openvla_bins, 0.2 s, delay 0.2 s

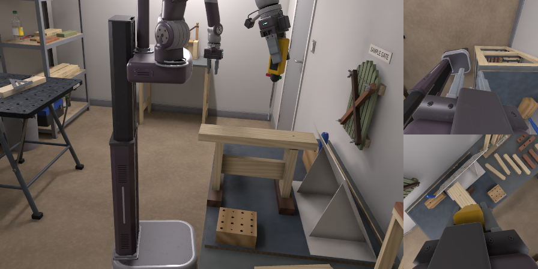R 242 -234 1051, 27 95 16, -60 29 -75, 46. L 58 -342 1866, -5 91 40, 96 15 -22, 30. Base. Camera 1572, 6 -91 -41

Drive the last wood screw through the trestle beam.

128 128 128 128 128 128 98 128 128 128 128 128 128 82 129 133 131
